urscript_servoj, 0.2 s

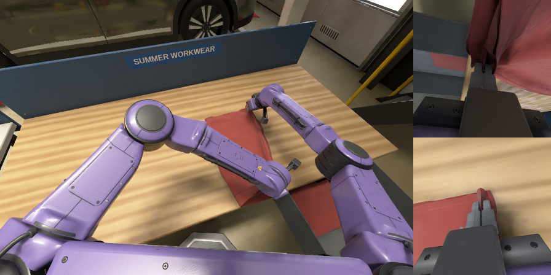R joints 70 22 104 46 -93 -59 18, 752 -188 862, 49 19 -85, 36 -93 0, 6. L joints 97 -17 64 90 -94 -54 -112, 350 -238 862, 24 -37 -90, 90 43 6, 4. Torso joints 766. Base. Head 3 54. Camera 123 3 1471, 58 3 -81, 5 -100 0
servoj([1.2297, 0.3873, 1.8192, 0.8049, -1.6211, -1.0361, 0.3218]) # right
rq_move(238) # right
servoj([1.6927, -0.2967, 1.1199, 1.5654, -1.6403, -0.9508, -1.9547]) # left
rq_move(245) # left
set_torso([0.766])
set_base([0.000, 0.000, 0.0000])
set_head([0.0505, 0.9489])

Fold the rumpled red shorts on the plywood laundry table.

servoj([1.2272, 0.3870, 1.8177, 0.8005, -1.6228, -1.0293, 0.3175]) # right
rq_move(243) # right
servoj([1.6866, -0.2957, 1.1178, 1.5629, -1.6503, -0.9450, -1.9640]) # left
rq_move(240) # left
set_base([0.000, 0.000, -0.0003])
